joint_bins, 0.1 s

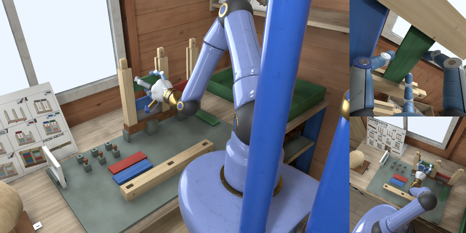R joints 40 52 31 130 -18 -81 -23, 634 -62 1031, 100 0 2, -2 2 100, 61, tips 0 -36 147, 33 23 147, -33 22 148. Torso joints 581. Base. Camera -272 500 1519, 67 -52 -53, -63 -78 -3

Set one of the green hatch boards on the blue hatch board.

127 130 127 127 127 127 128 82 128 128 128 128 128 128 128 128 128 128 128 128 128
